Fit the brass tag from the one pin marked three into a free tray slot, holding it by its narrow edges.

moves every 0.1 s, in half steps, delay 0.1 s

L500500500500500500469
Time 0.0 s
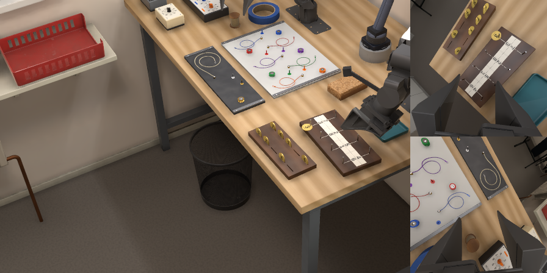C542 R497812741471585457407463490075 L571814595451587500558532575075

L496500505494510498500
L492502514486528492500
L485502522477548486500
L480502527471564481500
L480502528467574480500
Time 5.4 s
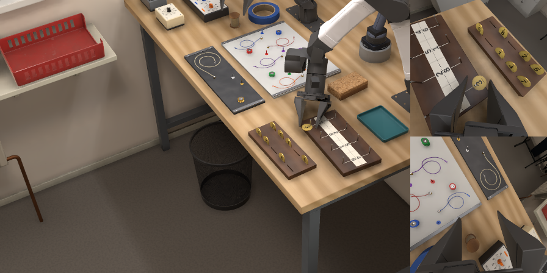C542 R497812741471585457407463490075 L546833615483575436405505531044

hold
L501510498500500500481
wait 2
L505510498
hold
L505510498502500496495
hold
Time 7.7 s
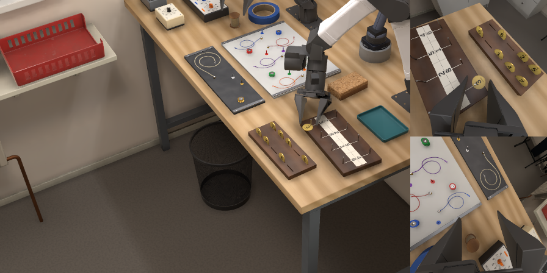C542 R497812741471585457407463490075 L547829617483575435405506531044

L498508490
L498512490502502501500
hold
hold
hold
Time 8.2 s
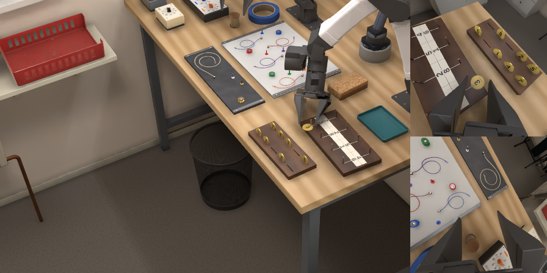C542 R497812741471585457407463490075 L546831616482575436405505532044

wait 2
L503506497
L504512495
L503518497
L500518500
L500516500
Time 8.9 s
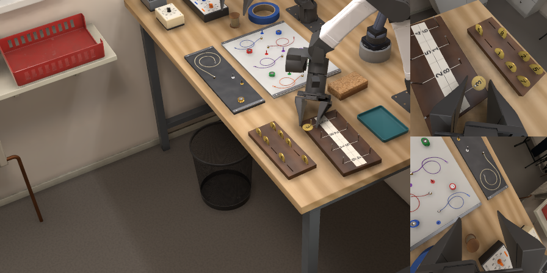C542 R497812741471585457407463490075 L546833616482575436405505532044

L503510497
L503510499501500498482
hold
L502512501503500499500
L502512501503500499495
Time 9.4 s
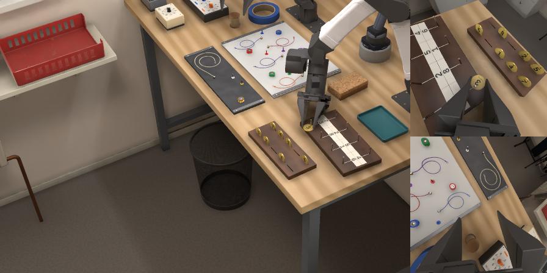C542 R497812741471585457407463490075 L547833615482574435405505532029

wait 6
L498498499
L496486500500500500500
L496478500
L496472498
L496468500
L497464501
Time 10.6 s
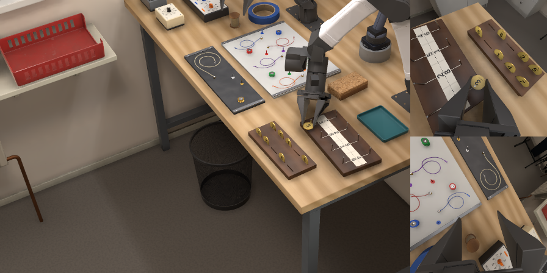C542 R497812741471585457407463490075 L547829615483574435406506532029

L498464499
L499466497502496505500
L499472497508486512500
L499476497517476522500
L494476493526462532500
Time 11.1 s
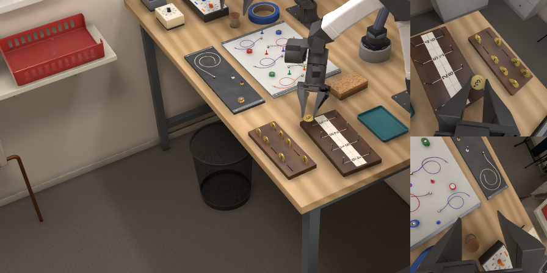C542 R497812741471585457407463490075 L546823615483576437404500527029

L492474488533452542500
L485476483536446545500
L481480479536446545500
L475484477536446545500
L471488475534446544500
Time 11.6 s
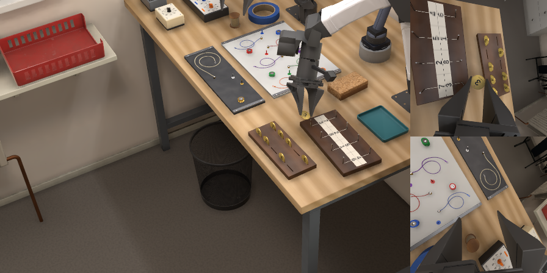C542 R497812741471585457407463490075 L543818611478585452408466481029

L466490473536446545500
L460494471536446545500
L458500470536446545500
L458506470534446544500
L459510472534448544500
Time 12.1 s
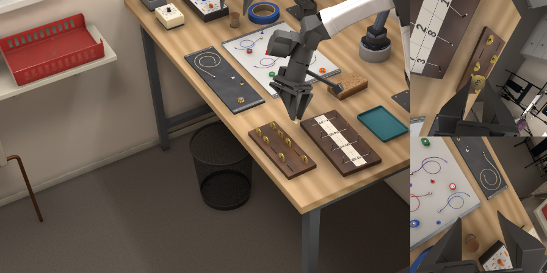C542 R497812741471585457407463490075 L535817605465587465445451432029

L459512472536448545500
L461516473536446545500
L464522472536446543500
L469530476536446543500
L473532480534448542500
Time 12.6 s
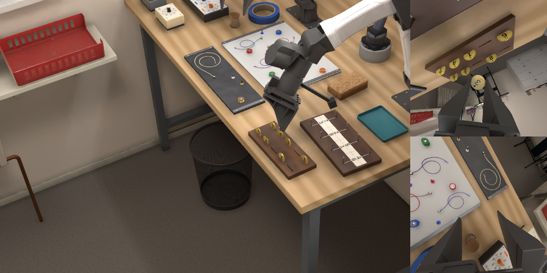C542 R497812741471585457407463490075 L525821598447580471500466406029

L479534487532452537500
L482532491529458534500
L488526493522468526500
L493518495516476519500
L496510498
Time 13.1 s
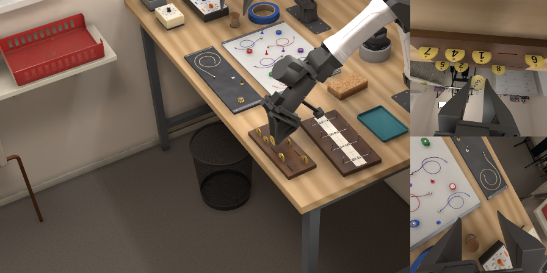C542 R497812741471585457407463490075 L521827595437570468540494408029

hold
hold
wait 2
L501512498502498501500
L502520496
L503524499500498500500
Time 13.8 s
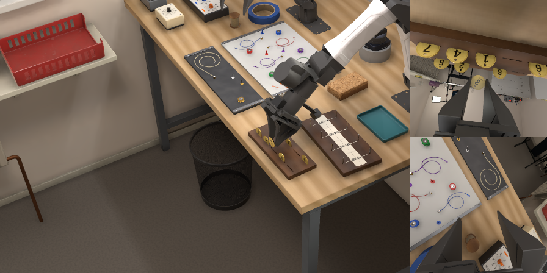C542 R497812741471585457407463490075 L521828595436569467543498410029

L504524502
L504520500
L505516498
L506514500
L507512505
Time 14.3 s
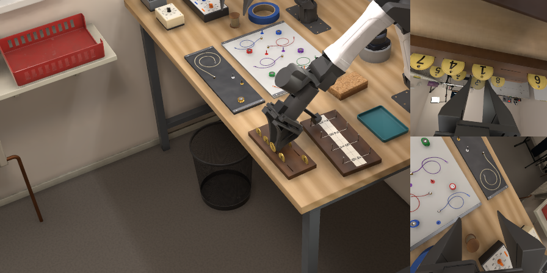C542 R497812741471585457407463490075 L521832595436569467544498410029

L510512502
L514514503
L517516507
L518518508
L522520509
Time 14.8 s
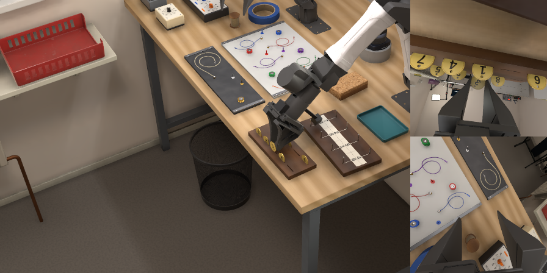C542 R497812741471585457407463490075 L521831596434567466544498410029

L523522512503500493500
hold
L522524509
hold
hold
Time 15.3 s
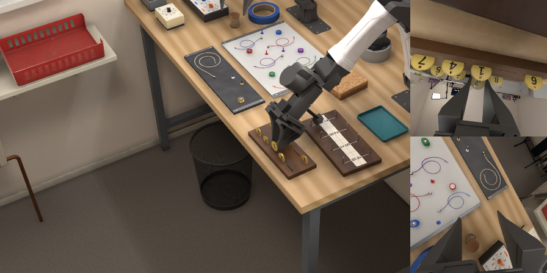C542 R497812741471585457407463490075 L523832596434567466544498410029

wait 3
L506500502502500496500
L500490500501500498500
L489484500
L479480498502502496500
L474480496
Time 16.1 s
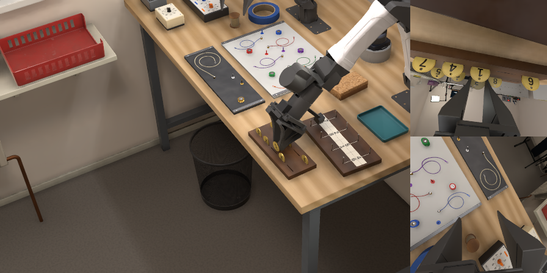C542 R497812741471585457407463490075 L523831596435569467544498410029

L478488495
hold
hold
hold
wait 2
L500508500
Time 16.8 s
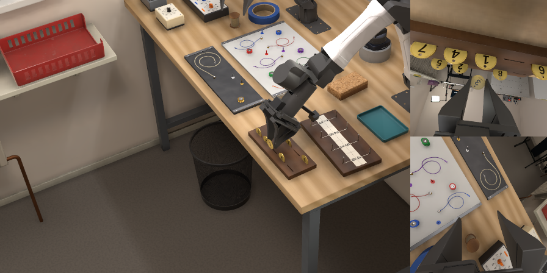C542 R497812741471585457407463490075 L519829595435569467544498410029

L503514499
L502518501
L504518502
L504518502
L504518500
